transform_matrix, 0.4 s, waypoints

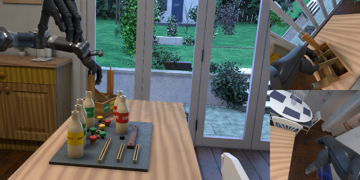R 594 -287 461, 0 0 -100, 94 -34 0, 96, tips 15 -12 123, 21 106 124, 4 106 125, -13 107 122, -28 104 102. L 385 557 173, 2 -1 -100, -24 -97 0, 14, tips 15 -33 124, 24 -61 125, 6 -62 125, -10 -40 66, -22 -39 60. Base. Camera 898 -899 494, -19 96 -23, 98 21 4
right matrix: 0.342 0.940 -0.002 0.594 0.940 -0.342 -0.002 -0.287 -0.003 -0.001 -1.000 0.461; gripper: 0.096; thumb: 0.015 -0.012 0.123; index: 0.021 0.106 0.124; middle: 0.004 0.106 0.125; ring: -0.013 0.107 0.122; little: -0.028 0.104 0.102
left matrix: 0.971 -0.239 0.020 0.385 -0.239 -0.971 -0.006 0.557 0.020 0.001 -1.000 0.173; gripper: 0.014; thumb: 0.015 -0.033 0.124; index: 0.024 -0.061 0.125; middle: 0.006 -0.062 0.125; ring: -0.010 -0.040 0.066; little: -0.022 -0.039 0.060
base: 0.000 0.000 0.000

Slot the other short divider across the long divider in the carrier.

right matrix: 0.342 0.940 -0.002 0.595 0.940 -0.342 -0.001 -0.287 -0.002 -0.002 -1.000 0.461
left matrix: 0.972 -0.235 0.012 0.382 -0.235 -0.972 -0.015 0.557 0.015 0.011 -1.000 0.136; gripper: 0.013; middle: 0.006 -0.061 0.125; little: -0.021 -0.039 0.060
